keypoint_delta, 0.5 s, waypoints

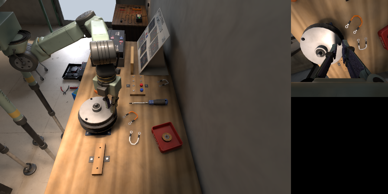R -109 507 418, 0 100 0, 94 0 -33, 15. Camera 636, 5 73 68, 100 -7 0

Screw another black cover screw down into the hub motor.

R501511499500499491504499510
